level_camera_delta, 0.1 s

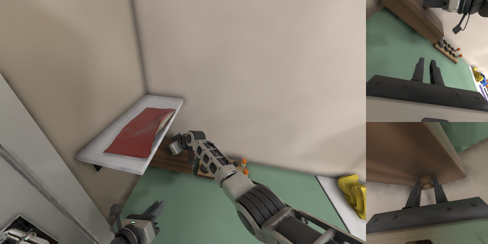R -59 498 507, -52 70 50, -69 0 -72, 29. L -86 523 242, 45 37 81, 84 -49 -24, 15. Base. Head 0 34. Camera 615, 0 56 83, 100 0 0

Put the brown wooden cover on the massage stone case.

R509478498500500500472 L500500500500500500500 E501500
